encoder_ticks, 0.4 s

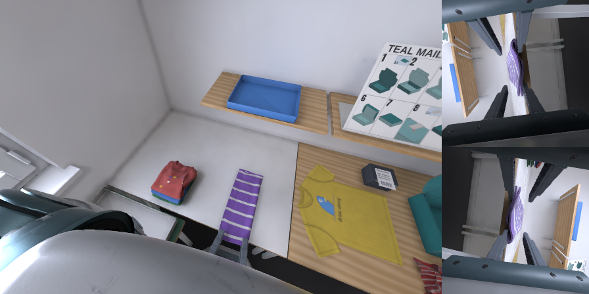R joints 6 18 -112 82 -75 -98 31, 253 -45 803, 98 11 -17, 18 -1 98, 42. L joints 8 21 -114 84 -76 -97 32, 256 65 803, 97 -17 -18, -18 0 -98, 41. Torso joints 931. Base. Head 18 52. Camera 123 23 1649, 58 19 -79, 31 -95 0
2120,2248,774,2979,1195,931,2398,42,2141,2287,747,3005,1186,947,2411,41,931,0,0,2048,2253,2641

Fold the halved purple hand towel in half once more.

2120,2247,774,2979,1195,931,2397,22,2141,2287,747,3004,1187,948,2412,22,931,0,0,2048,2253,2641
